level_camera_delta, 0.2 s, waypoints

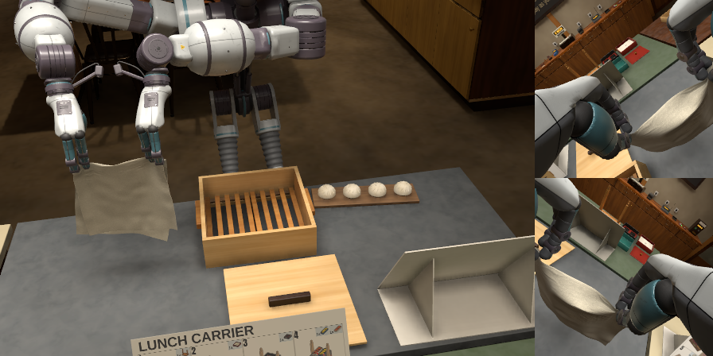R -497 753 1214, 0 100 0, 22 0 -98, 3, tips 21 49 152, 30 66 154, 6 78 154. L -318 755 1238, 0 100 1, -5 -1 100, 6, tips 21 -48 151, 30 -66 154, 6 -83 154. Base. Camera 1125, -2 56 83, 100 4 0

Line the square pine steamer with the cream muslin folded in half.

R553491510500499500497t501504499i500495498m500501500 L553490510500500501494t501497499i500503499m500500500 B500500500
